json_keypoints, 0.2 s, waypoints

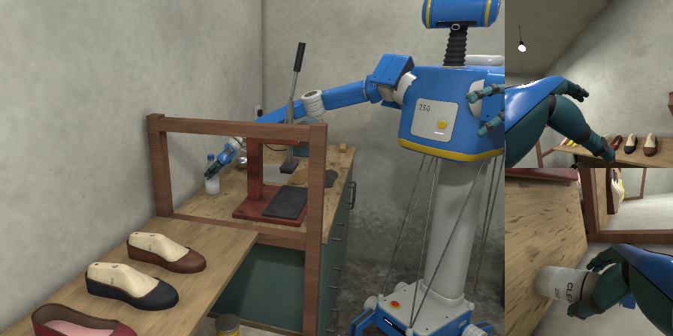R 693 -611 93, 42 -50 -76, 76 65 0, 74, tips 15 4 125, 21 92 126, 4 93 125. L 454 325 463, 65 -58 -50, -63 -4 -77, 96, tips 15 12 123, 21 -106 124, 4 -106 125. Base. Camera 1324 791 632, -48 -82 -32, -86 51 -1
{"right": {"points": [642.3, -551.1, 183.4, 657.3, -641.3, 92.6, 729.0, -580.7, 92.7], "thumb": [15.3, 3.7, 125.0], "index": [21.1, 92.2, 126.1], "middle": [4.1, 92.8, 125.3]}, "left": {"points": [376.5, 394.2, 522.2, 417.3, 322.1, 417.7, 490.7, 327.1, 507.4], "thumb": [15.1, 11.9, 123.1], "index": [21.2, -105.6, 124.2], "middle": [4.1, -106.2, 125.3]}, "base": [0.0, 0.0, 0.000]}

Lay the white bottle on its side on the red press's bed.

{"right": {"points": [644.5, -553.6, 177.2, 661.7, -641.9, 86.8, 728.0, -586.2, 86.5], "thumb": [15.3, 10.3, 125.0], "index": [21.1, 86.9, 125.9], "middle": [4.1, 90.4, 125.3]}, "left": {"points": [376.6, 394.8, 521.9, 417.5, 322.6, 417.6, 490.8, 327.7, 507.3]}}
